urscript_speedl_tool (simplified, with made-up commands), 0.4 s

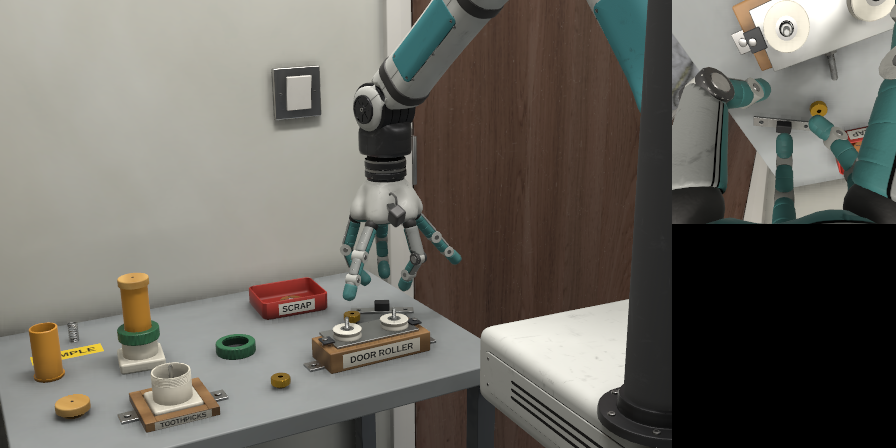R 63 413 1180, 0 100 -1, -66 1 75, 50, tips 0 -33 146, 108 -35 133, 20 27 147, -19 27 146, -109 -35 133. Base. Camera 499, -1 27 96, 100 3 0

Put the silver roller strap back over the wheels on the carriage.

speedl(in_tool([-0.095, 0.141, 0.056, -0.01, 0.01, 1.62]), a=5)
rq_move(175)
set_thumb([0.000, 0.000, 0.000])
set_index([0.003, -0.001, -0.002])
set_middle([0.000, 0.000, 0.000])
set_ring([0.000, 0.000, 0.000])
set_little([-0.003, -0.001, -0.005])
set_base([0.000, 0.000, 0.000])
